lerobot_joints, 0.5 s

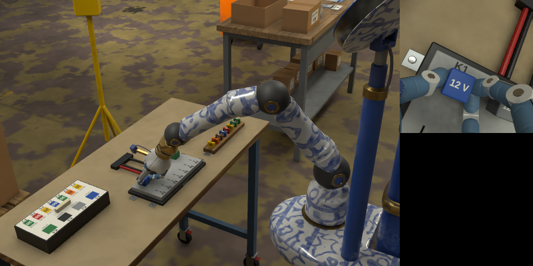R joints -42 30 -22 96 -8 25 124, 631 206 45, 55 -1 -84, -3 -100 -1, 16, tips 0 -29 145, 6 8 143, -3 8 142. Torso joints 421. Base. Camera -268 1288 1023, 46 -73 -50, -86 -51 -3
{"j1.pos": -42.0, "j2.pos": 30.2, "j3.pos": -22.0, "j4.pos": 96.1, "j5.pos": -7.7, "j6.pos": 25.4, "j7.pos": 123.8, "grip.pos": 11, "thumb_x.pos": 0.0, "thumb_y.pos": -28.9, "thumb_z.pos": 144.7, "index_x.pos": 5.6, "index_y.pos": 8.1, "index_z.pos": 142.9, "middle_x.pos": -3.3, "middle_y.pos": 8.4, "middle_z.pos": 141.9, "t1.pos": 421.4, "forward.pos": 0.0, "left.pos": 0.0, "turn_left.pos": 0.0}

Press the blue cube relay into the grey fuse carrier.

{"j1.pos": -42.0, "j2.pos": 30.6, "j3.pos": -22.1, "j4.pos": 95.5, "j5.pos": -7.8, "j6.pos": 26.1, "j7.pos": 123.6, "grip.pos": 12, "thumb_x.pos": 0.0, "thumb_y.pos": -29.9, "thumb_z.pos": 144.8, "index_x.pos": 6.6, "index_y.pos": 9.1, "index_z.pos": 143.3, "middle_x.pos": -4.9, "middle_y.pos": 9.4, "middle_z.pos": 142.5, "t1.pos": 421.9, "forward.pos": 0.0, "left.pos": 0.0, "turn_left.pos": 0.0}
